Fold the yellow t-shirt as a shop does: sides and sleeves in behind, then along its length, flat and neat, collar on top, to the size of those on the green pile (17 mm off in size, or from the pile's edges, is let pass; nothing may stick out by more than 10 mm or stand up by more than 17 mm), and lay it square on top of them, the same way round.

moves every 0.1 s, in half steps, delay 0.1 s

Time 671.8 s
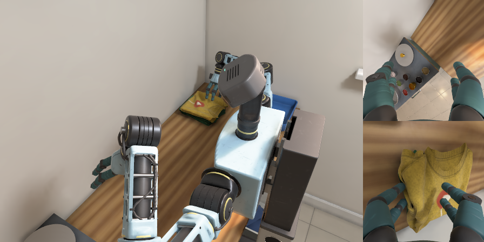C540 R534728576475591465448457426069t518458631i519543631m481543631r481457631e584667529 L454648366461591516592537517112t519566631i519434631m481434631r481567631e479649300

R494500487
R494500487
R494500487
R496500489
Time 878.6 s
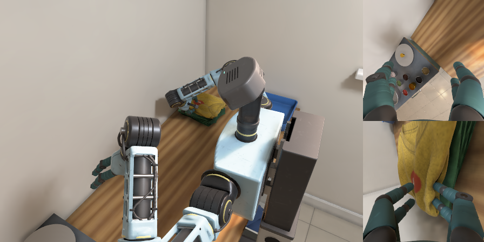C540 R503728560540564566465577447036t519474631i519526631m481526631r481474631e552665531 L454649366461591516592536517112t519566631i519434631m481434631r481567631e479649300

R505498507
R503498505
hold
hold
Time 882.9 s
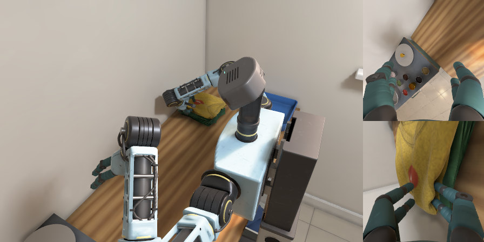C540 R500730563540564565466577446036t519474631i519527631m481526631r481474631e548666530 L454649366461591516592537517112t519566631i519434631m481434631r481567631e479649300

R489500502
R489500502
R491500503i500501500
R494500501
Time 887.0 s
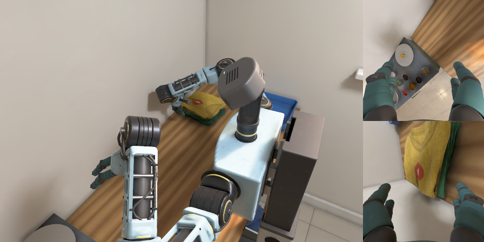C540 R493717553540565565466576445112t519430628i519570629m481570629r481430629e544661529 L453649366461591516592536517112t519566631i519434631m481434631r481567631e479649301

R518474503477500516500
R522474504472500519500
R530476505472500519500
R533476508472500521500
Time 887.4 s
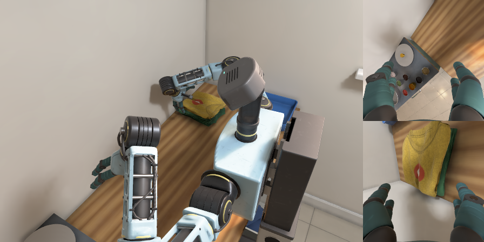C540 R495713553534575556460566436112t519430628i519570629m481571629r481430629e552660530 L453649366461591516592536517112t519566631i519434631m481434631r481567631e479649301

R539478509470500519500
R545478510470500519500
R548478513472502519500
R552480514472502519500
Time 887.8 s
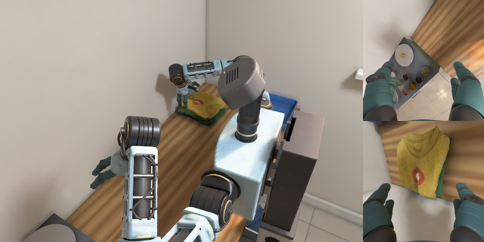C540 R501709555525587542453549426112t519430628i519570629m481571629r481430629e564660532 L454649366461591516592536517112t519566631i519434631m481434631r481567631e479649301

R554482514474500518500
R556484514474500518500
R558486515475500516500
R558486517475500516500
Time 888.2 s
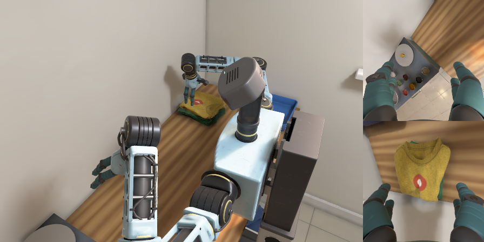C540 R510707557515595528449531420112t519430628i519570629m481571629r481430629e577662531 L454649366461591516592536517112t519566631i519434631m481434631r481567631e479649301

R556488516477500516500
R556490514479500514500
R554492514481500513500
R550492513482500511500
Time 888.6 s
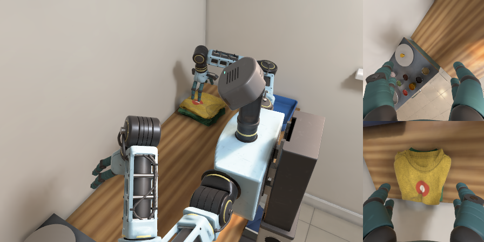C540 R519705559505599514447514417112t519430628i519570629m481571629r481430629e588665528 L454649366461591516592536517112t519566631i519434631m481434631r481567631e479649301

R547492513484500511500
R541494509486500510500
R527496507491502506500
hold
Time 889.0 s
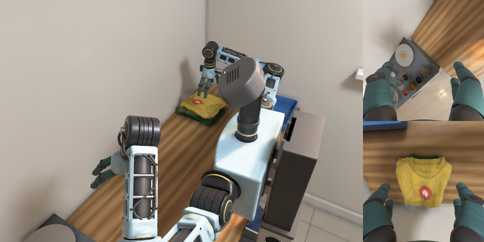C540 R527704561498600504446502416112t519430628i519570629m481571629r481430629e594667526 L454649366461591516592536517112t519566631i519434631m481434631r481567631e479649301

hold
R502498498
hold
hold
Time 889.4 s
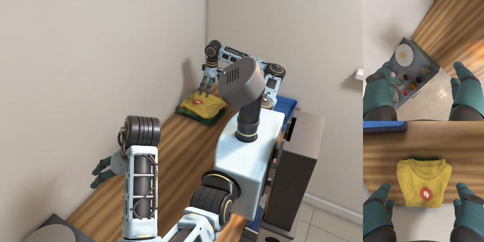C540 R528704562497600502445500416112t519430628i519570629m481571629r481430629e595668525 L453649366461591516592536517112t519566631i519434631m481434631r481567631e479649301

hold
R505500505498498502500t500504502i500493502m500493502r500505502
R510500510493498503500t500510502i500487502m500487502r500511502
R513500517491498504500t500510502r500511502
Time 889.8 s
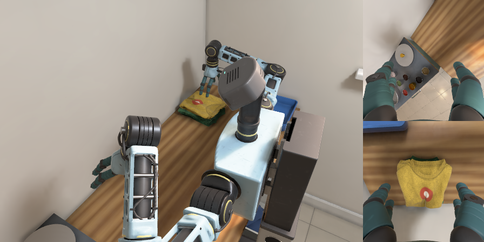C540 R529703562497600501446499416112t519430629i519569629m481570629r481430629e595668525 L454649366461591516592537517112t519566631i519434631m481434631r481567631e479649301

R517500519491500506500t500512501i500487501m500487501r500513501
R518500522489500506500t500514500i500488500m500487500r500514500
R520502522489500506500t500513500i500488500m500488500r500513500
R520504524489498506500t500505501i500494501m500493501r500507501
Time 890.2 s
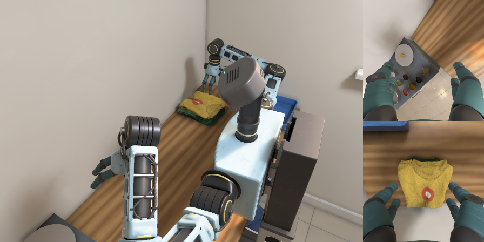C540 R531704565494600495446493416093t519445631i519554631m481554631r481445631e595668525 L454649366461591516592537517112t519566631i519434631m481434631r481567631e479649301

R520506524486498508500t500516500i500475499m500474499r500525499
R520508526486498508500t500506500i500493500m500492500r500508500
R522508526484500507500t500518498i500476497m500476497r500525497
R522510524484500507500t500495500i500509500m500510500r500491500
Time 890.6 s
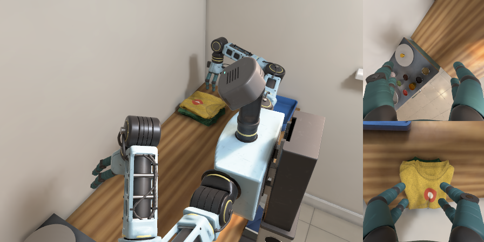C540 R534705570489599487448483416060t519460631i519537632m481536631r481463631e594667526 L454649366461591516592537517112t519566631i519434631m481434631r481567631e479649301

R520512524484498509500t500493500i500510500m500511500
R518514524484498509500
R518514522484498509500
R519516520484498509500
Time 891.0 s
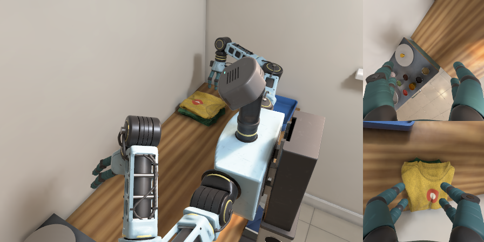C540 R537707574485596477450473418070t519456631i519542632m481542631r481457631e592667527 L454649366461591516592537517112t519566631i519434631m481434631r481567631e479649301

R517518519484498509500
R515520517482498509500
R512520514482498509500
R510520512482500509500
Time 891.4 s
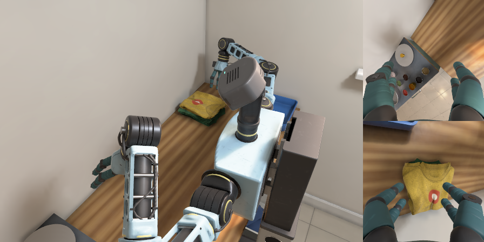C540 R540710577480592467452461421074t519455631i519545631m481545631r481455631e587666529 L454649366461591516592537517112t519566631i519434631m481434631r481567631e479649301

R508520512484500509500
R508522510488500508500
R507526507
R505532505e483500503
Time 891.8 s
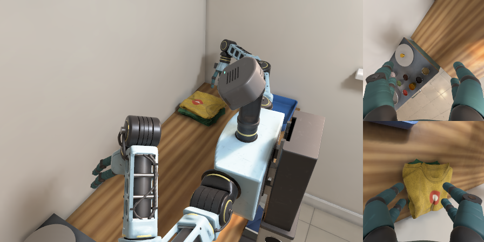C540 R541714580475587458455451425074t519455631i519545631m481545631r481455631e580666531 L454649367461591516592537517112t519566631i519434631m481434631r481567631e479649301

R504536503
R504538503
R504540503
R504536501
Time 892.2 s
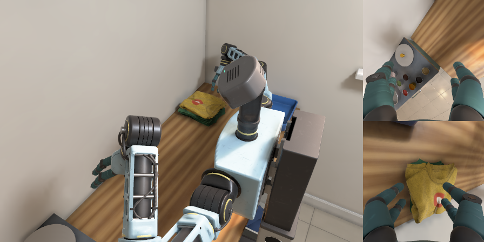C540 R542720580474586457456450426074t519455631i519545631m481545631r481455631e577666531 L454649366461591516591537517112t519566631i519434631m481434631r481567631e479649300

R502532500
R502528498
R501522496
R499518494
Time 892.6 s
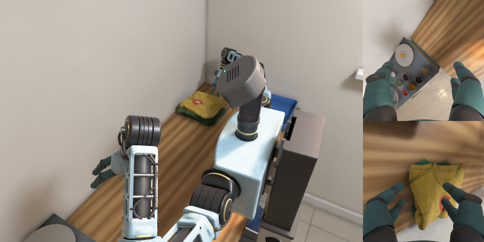C540 R542726581474587457456450426074t519455631i519545631m481545631r481455631e576668531 L454649367461591516592537517112t519566631i519434631m481434631r481567631e479649300

R497516493
R497514493
R497510491
hold
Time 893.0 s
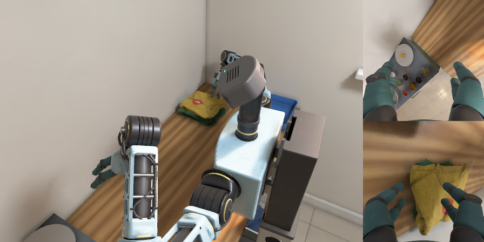C540 R541729580474587457456450426074t519455631i519545631m481545631r481455631e576669531 L454649367461591516592537517112t519566631i519434631m481434631r481567631e479649300

hold
hold
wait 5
R501498496
R505500493498500502500
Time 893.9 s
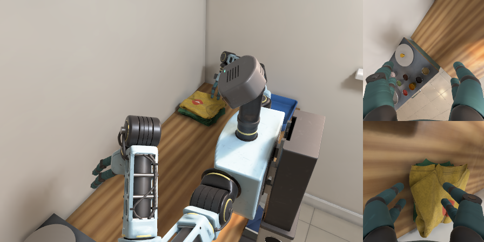C540 R541730580474587457456450426074t519455631i519545631m481545631r481455631e577669531 L454649367461591516592537517112t519566631i519434631m481434631r481567631e479649300

R508502491
R510502490
R508502489498500502500
R508502489
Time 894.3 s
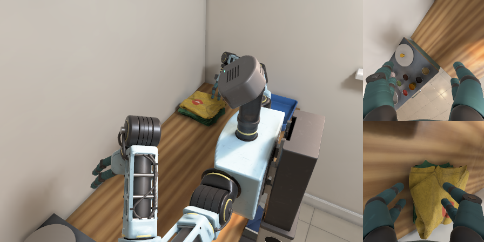C540 R542731579474586456456449426074t519455631i519545631m481545631r481455631e579669531 L454649367461591516592537517112t519566631i519434631m481434631r481567631e479649300

R506502489498500502500
R504500489498500502500
R502498488498500502500
R500498488
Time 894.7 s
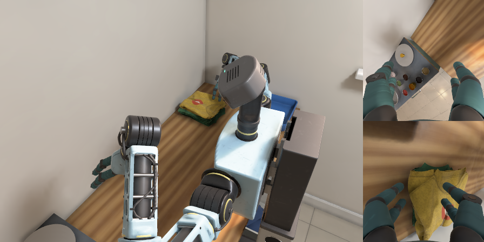C540 R543731577473585455456448427074t519455631i519545631m481545631r481455631e581669530 L454649367461591516592537517112t519566631i519434631m481434631r481567631e479649300

R498496487
R496496487
R494494487
R495494485
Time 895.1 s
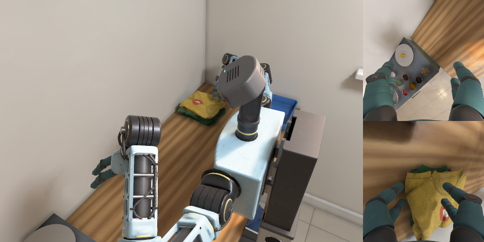C540 R543731575473585455456447427074t519455631i519545631m481545631r481455631e583669530 L454649367461591516592537517112t519566631i519434631m481434631r481567631e479649300

R495494485
R496494487
R494494487
R494492487
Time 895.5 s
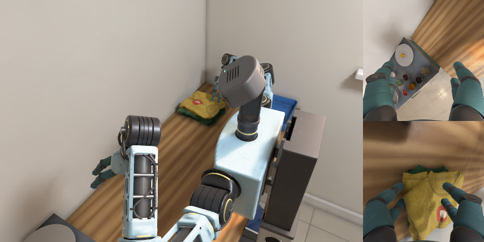C540 R542730573473585455456447427074t519455631i519545631m481545631r481455631e586668529 L454649367461591516592537517112t519566631i519434631m481434631r481567631e479649300

R494492487
R496492489
R496494489
R496494489
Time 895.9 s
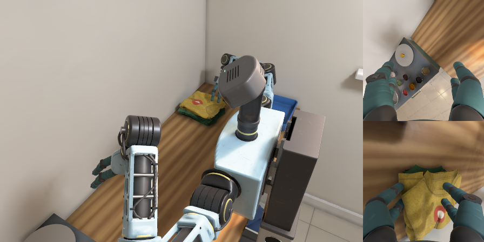C540 R541729572473585455456447427074t519455631i519545631m481545631r481454631e587668528 L454649367461591516592537517112t519566631i519434631m481434631r481567631e479649300

R496494489r500501500
R496494489
R497496491r500501500
hold
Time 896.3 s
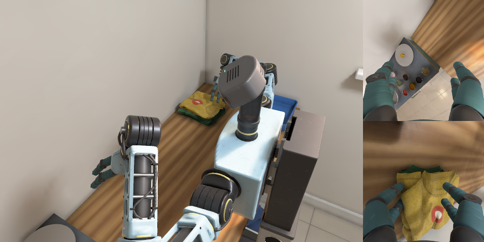C540 R540729570473585455456447427074t519455631i519545631m481545631r481454631e589668528 L454649367461591516592537517112t519566631i519434631m481434631r481567631e479649300

hold
hold
R504498503
R506498509
R510498514
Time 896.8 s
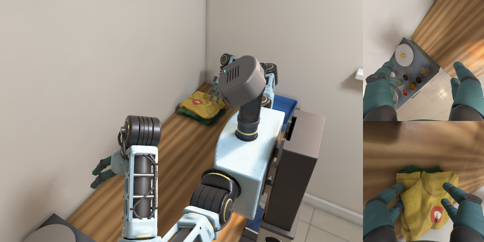C540 R540729570473585454456447427074t519455631i519545631m481545631r481454631e589668528 L454649367461591516592537517112t519566631i519434631m481434631r481567631e479649300

R512498514
R512498514
R510496512
R508496512
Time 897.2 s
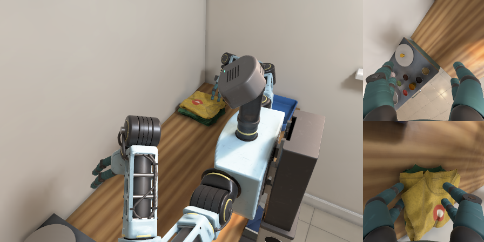C540 R541728572473585454457447427074t519455631i519545631m481545631r481454631e587668529 L454649367461591516592537517112t519566631i519434631m481434631r481567631e479649300

R506494509504500499500
R505486507507500495500
R503478505511500494500
R503468505514502492500
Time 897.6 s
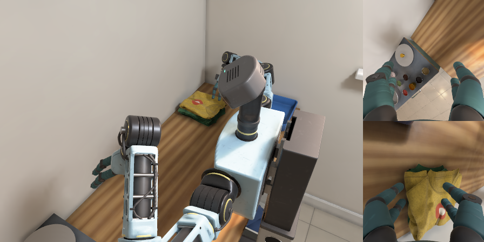C540 R542728575474586456456448426074t519455631i519545631m481545631r481454631e586668529 L454649367461591516592537517112t519566631i519434631m481434631r481567631e479649300

R504464503516502491500t500506500i500495500m500494500r500506500
R502462502516502491500t500512500i500489500m500488500r500512500
R502464502516502491500t500512500i500489500m500488500r500512500
R500470502514502490500t500512500i500489500m500488500r500512500
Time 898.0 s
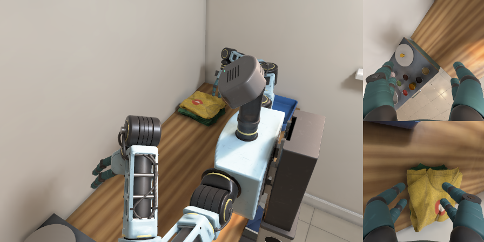C540 R543722576478590463453457423065t519460631i519541631m481541631r481459631e590667528 L454649366461591516592537517112t519566631i519434631m481434631r481567631e479649300

R500480500514502492500t500512500i500488500m500488500r500512500
R498488498514500492500t500512500i500488500m500488500r500512500
R496494497514500492500t500512500i500487500m500488500r500512500
R497496495512500492500t500512500i500487500m500488500r500513500
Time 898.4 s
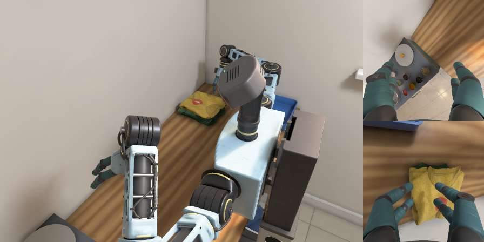C540 R543719576482594471450466420037t519475631i519528632m481527631r481473631e592666527 L454649367461591516592537517112t519566631i519434631m481434631r481567631e479649300

R497498495511500494500t500512500i500487500m500488500r500513500
R495500495511500494500t500503499i500494498m500494498r500506498
R495500495511500494500t500513495i500478491m500479491r500521491
R497500495511500494500t500504499i500493498m500494498r500506498
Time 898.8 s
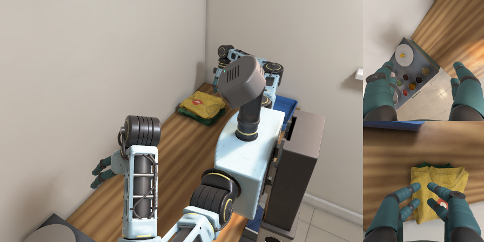C540 R542719576486597478449474418011t519488631i519514631m481514631r481486631e594666526 L454649367461591516592537517112t519566631i519434631m481434631r481567631e479649300

R497500495511500494500t500514494i500479490m500480490r500521490
R497500495511500494500t500497502i500505503m500504503r500496503
R497500495509500494500t500498501i500502502m500502502r500498502
R499502496509500494500t500497502i500505503m500504503r500496503
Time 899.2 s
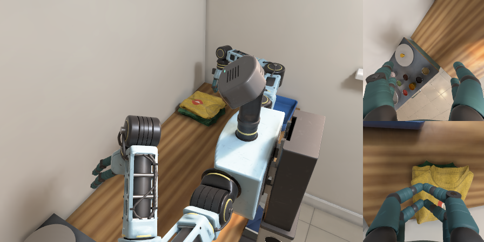C540 R541719576490598485448482417000t519493629i519505628m481506628r481494628e595666525 L454649367461591516592537517112t519566631i519434631m481434631r481567631e479649300

R501502496507500495500t500503499i500496499m500496499r500504499
R500504498t500499501i500501501m500502501r500499501
R500506498i500502501m500501501r500498501
R500508498
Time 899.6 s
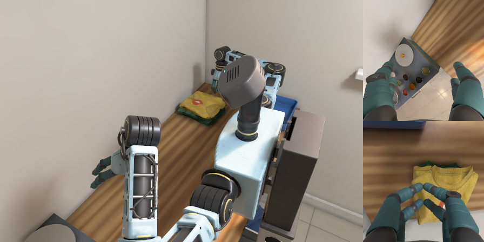C540 R541720576493599489448487416000t519492630i519507630m481508630r481493630e596666525 L454649366461591516592537517112t519566631i519434631m481434631r481567631e479649300

R502508498
R502510498
R502510498
hold
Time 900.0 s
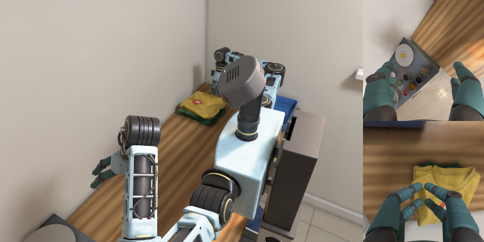C540 R541721576493599489448487416003t519490631i519510631m481510631r481490631e596666525 L454649367461591516592537517112t519566631i519434631m481434631r481567631e479649300

hold
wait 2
R501500496
R501504496
R502508498
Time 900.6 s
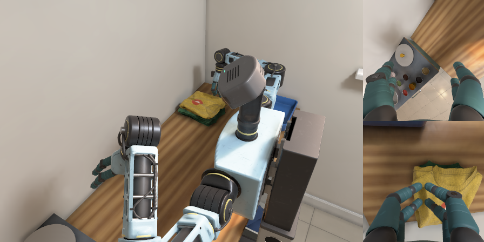C540 R541722576493599489448487416003t519490631i519510631m481510631r481490631e596666525 L454649366461591516592537517112t519566631i519434631m481434631r481567631e479649300

R502510498
R502510498
R500510498
R500510498
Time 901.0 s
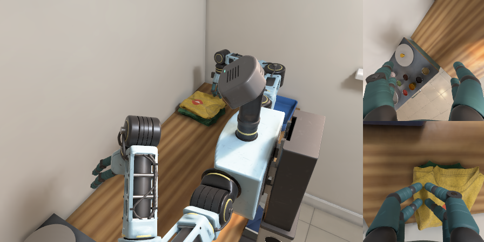C540 R541724576493599489448487416003t519490631i519510631m481510631r481490631e596667525 L454649367461591516592537517112t519566631i519434631m481434631r481567631e479649300

R499510496
R499508494
R499508494
R499508494
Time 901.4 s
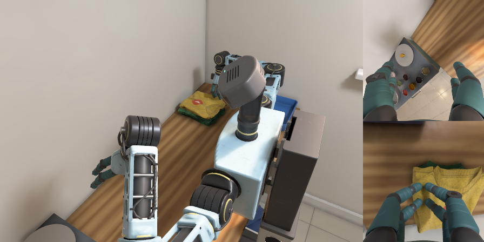C540 R540726575493599489448487416003t519490631i519510631m481510631r481490631e596667525 L454649367461591516592537517112t519566631i519434631m481434631r481567631e479649300

R499510494
R499510494
R499510494
R499508494
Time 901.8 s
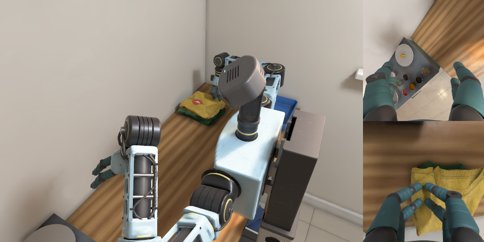C540 R540728575493599489448487416003t519490631i519510631m481510631r481490631e596667525 L454649366461591516592537517112t519566631i519434631m481434631r481567631e479649300

R499508494
R499508494
R499510494
R499508494
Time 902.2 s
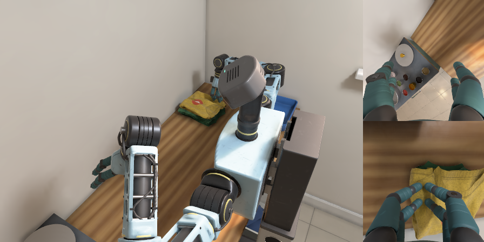C540 R540730574493599489448487416003t519490631i519510631m481510631r481490631e596667525 L454649366461591516592537517112t519566631i519434631m481434631r481567631e479649300

R499508494
R501506496
R501506496
R500506498
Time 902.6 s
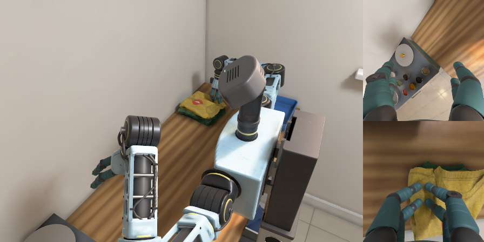C540 R539731573493599489447487416003t519490631i519510631m481510631r481490631e596667525 L454649366461591516592537517112t519566631i519434631m481434631r481567631e479649300

R500506498
Rm500501500
hold
hold
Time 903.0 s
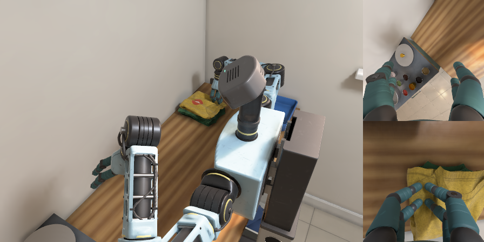C540 R539732573493599489448487416003t519490631i519510631m481510631r481490631e596667525 L454649366461591516592537517112t519566631i519434631m481434631r481567631e479649300

R500502498
R500504498
hold
R502504498
R502504498r500498501
hold
R500504498i500501500m500501501
Rt500499500
hold
hold
Rr500497501
hold
Rm500502500
hold
hold
Rr500497502
hold
Rm500501501
Rt499500501i500502501
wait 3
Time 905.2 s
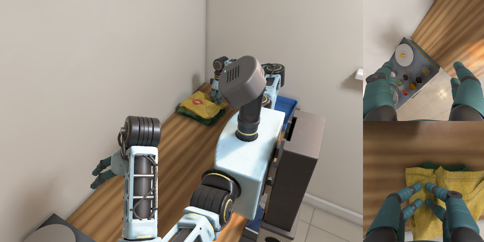C540 R539732573493599489447487416004t518490632i519511631m481510631r481490631e596667525 L454649366461591516592537517112t519566631i519434631m481434631r481567631e479649300

R502498498t500499500
R502490498
R500482498r500496501
R500478498t501500500i500499500r500497501
R500476498
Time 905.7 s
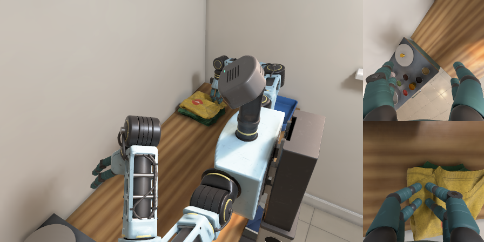C540 R539731573493599489447487416006t518489632i519511632m481511631r481488632e596667525 L454649367461591516592537517112t519566631i519434631m481434631r481567631e479649300

R502474498m500499500r500501500
R502476498r500502499
R500476498r500503499
R495478503r500502499
